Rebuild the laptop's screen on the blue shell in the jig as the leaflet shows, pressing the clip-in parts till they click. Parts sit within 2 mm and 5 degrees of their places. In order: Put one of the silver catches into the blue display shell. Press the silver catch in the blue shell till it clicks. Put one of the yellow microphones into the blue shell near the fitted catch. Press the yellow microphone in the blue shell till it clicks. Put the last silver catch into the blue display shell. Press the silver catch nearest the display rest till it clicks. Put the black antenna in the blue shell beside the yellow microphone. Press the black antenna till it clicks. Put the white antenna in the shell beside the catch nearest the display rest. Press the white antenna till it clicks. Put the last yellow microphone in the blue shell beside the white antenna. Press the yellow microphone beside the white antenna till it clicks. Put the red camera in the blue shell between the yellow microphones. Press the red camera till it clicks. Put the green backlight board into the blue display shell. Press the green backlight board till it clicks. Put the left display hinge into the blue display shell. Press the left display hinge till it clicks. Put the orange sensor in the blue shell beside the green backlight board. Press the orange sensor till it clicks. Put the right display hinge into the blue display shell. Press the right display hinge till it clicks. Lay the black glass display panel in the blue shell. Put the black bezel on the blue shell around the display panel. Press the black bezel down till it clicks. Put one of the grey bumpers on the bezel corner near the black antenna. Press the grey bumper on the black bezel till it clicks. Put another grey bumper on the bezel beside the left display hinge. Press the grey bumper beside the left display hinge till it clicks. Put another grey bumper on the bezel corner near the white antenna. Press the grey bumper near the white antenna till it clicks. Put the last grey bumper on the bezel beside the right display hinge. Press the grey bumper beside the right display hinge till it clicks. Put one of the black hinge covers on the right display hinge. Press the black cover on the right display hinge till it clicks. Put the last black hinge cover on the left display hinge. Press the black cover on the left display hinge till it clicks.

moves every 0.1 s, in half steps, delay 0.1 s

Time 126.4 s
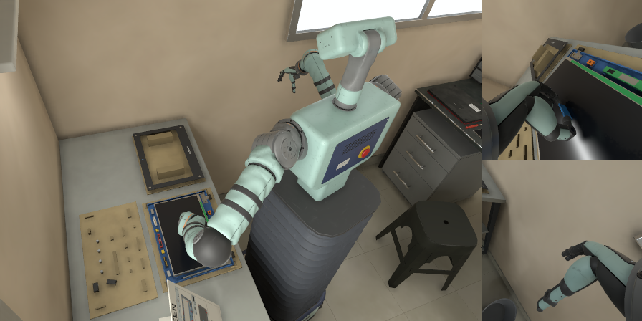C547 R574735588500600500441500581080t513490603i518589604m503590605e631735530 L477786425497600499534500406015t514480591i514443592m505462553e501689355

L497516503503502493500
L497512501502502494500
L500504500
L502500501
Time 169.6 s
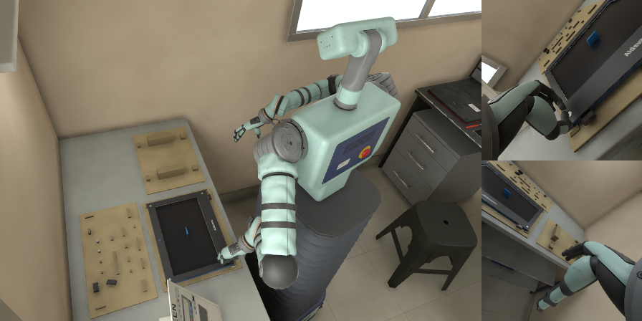C547 R530752512497600500400497493080t513490603i518589604m503589606e617709556 L514789397499600500594501535000t515472591i516455592m505464558e541699348

hold
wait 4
L503500503501500498500
L503502503
L504504502
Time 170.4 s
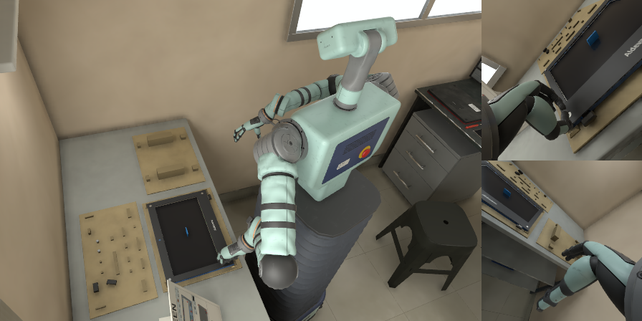C547 R530752512497600500400497493080t513490603i518589604m503589606e617709556 L514789397500600500594500535000t515472591i516455592m505464558e540699348

L502504501t501497499i500502499
L501502503t500499500i500501500
L501502503t500501500i500499500
Lt500502500i500499500
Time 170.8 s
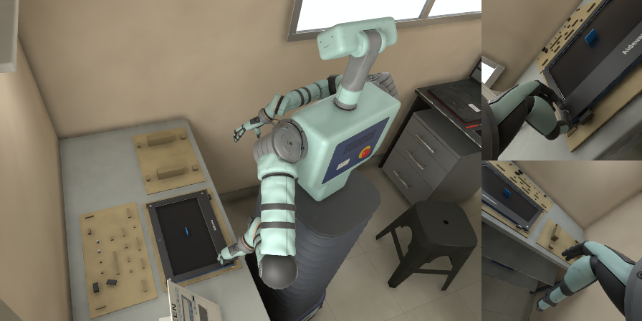C547 R530752512497600500400497493080t513490603i518589604m503589606e617709556 L515790398500600500594500535000t515472591i516455593m505464558e541700349

Lt500503500i500498500
L500496500498498499500t500503500i500497500
Lt500503500i499493500m500500502
L500498500500500500500t500501500i499494499m500500503
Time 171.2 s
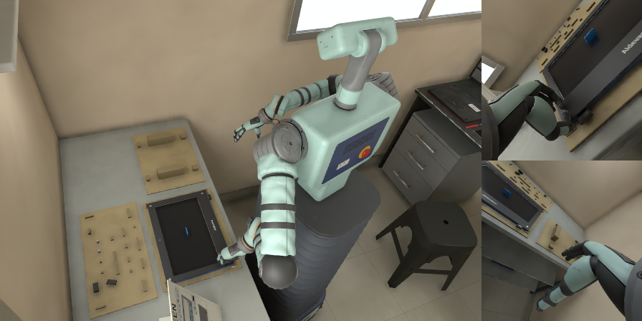C547 R530752512497600500400497493080t513490603i518589604m503589606e617709556 L515791398500600500593500536004t515474591i516453592m505464558e541700349

Lt500499500m500500503e492498499
Lm500500503
hold
L502496501t500499500
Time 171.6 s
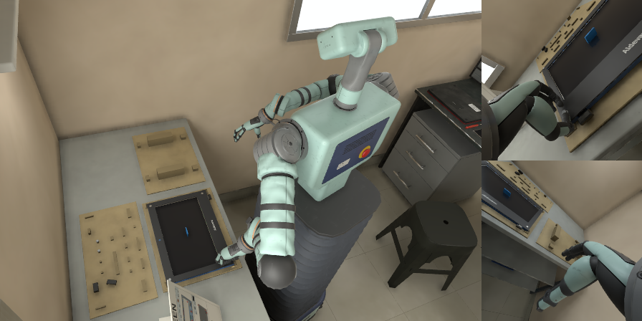C547 R530752512497600500400497493080t513490603i518589604m503589606e617709556 L515791398500600500593500536007t515475591i515447592m505464561e540700349

L504486502i500501500
L506478501
L516486503
L524498504
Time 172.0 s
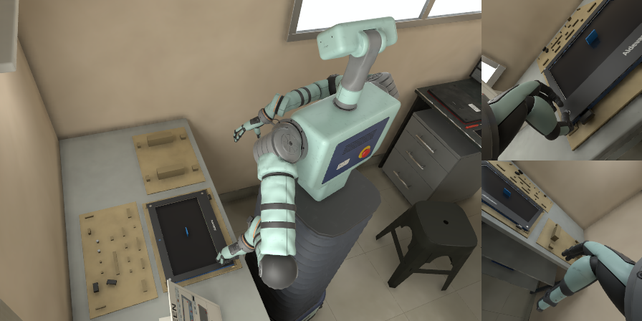C547 R530752512497600500400497493080t513490603i518589604m503589606e617709556 L516788398500600500593500536006t515474591i515447592m505464562e542699348

L519506502
L508510501
L502512501
L500510500e492508503
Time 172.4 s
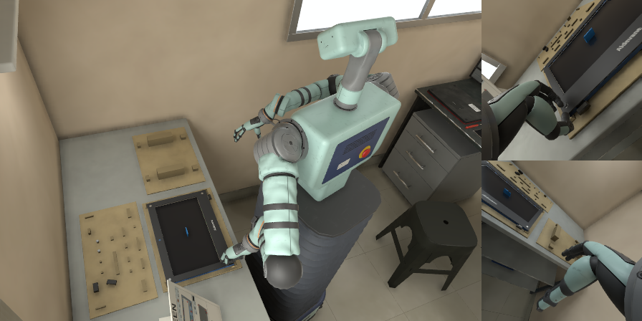C547 R530752512497600500400497493080t513490603i518589604m503589606e617709556 L519790398500600500593500536005t515474591i515448591m505464562e543700349

L502510501
L502512501i499499502
Li499499503
hold
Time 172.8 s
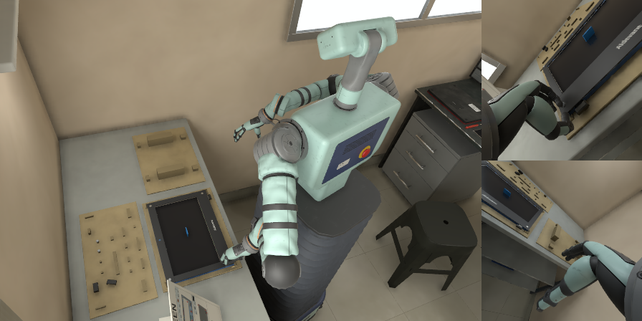C547 R530752513497600500400497493080t513490603i518589604m503589606e617709556 L518791398499600500593501536005t515474591i515448589m505464562e543701349

Li499498504
Li499498505
L502506501
L502494501i499497505
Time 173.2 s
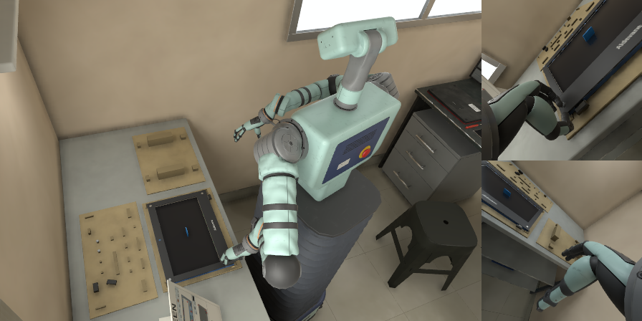C547 R531752513497600500400497493080t513490603i518589604m503589606e617709556 L518791398499600500593501536005t515474591i515448589m506464562e543701349

L495478502i499497505
L461472500
L428472501i500500499e449484493
L407482503i500502497e433492499
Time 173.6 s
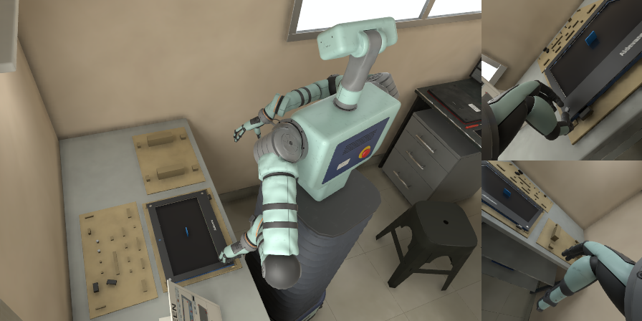C547 R531752512497600500400497493080t513490603i518589604m503589606e617709556 L515787398500600500593500536007t515474591i514445595m505464562e541698348

L394492504e429496504
L389496504e426498510
L391496505i500500499e429496513
L394496504e430494516
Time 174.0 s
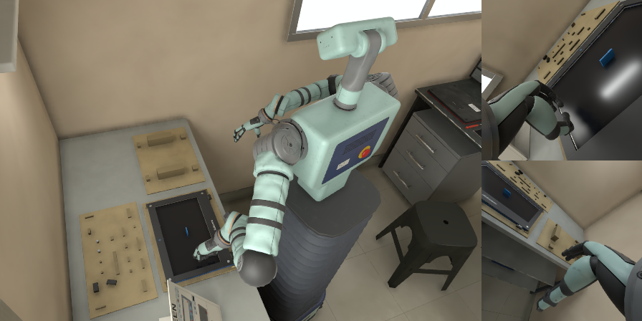C547 R530752512497600500400497493080t513490603i518589604m503589606e617709556 L493786399501600500593499536006t515474591i515447592m505464562e525697349

L396496503e434492517
L394496504e433494523
L392496503e437492525
L394496504e440494528
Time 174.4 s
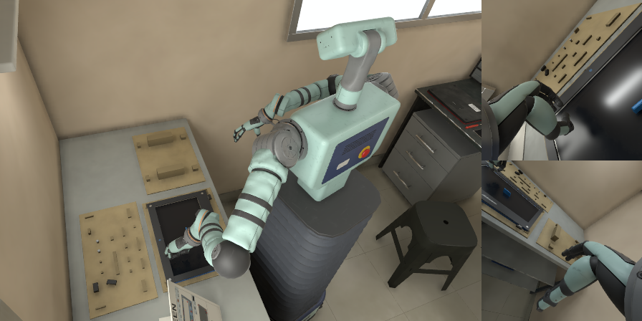C547 R530752512497600500400497493080t513490603i518589604m503589606e617709556 L469786399501600500593499536006t515474591i515447591m505464562e510695353

L394496504e443496530
L394496502e446498533
L396494503
L396496503
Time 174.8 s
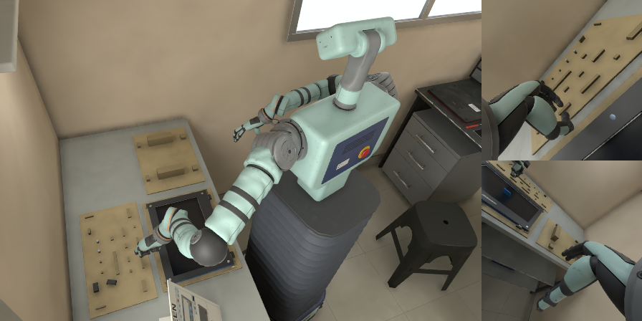C547 R530752513497600500400497493080t513490603i518589604m503589606e617709556 L444786400501600500593499536006t515474591i515447591m505464562e497694360

L394496502
L396496503
L401496503
L414498502
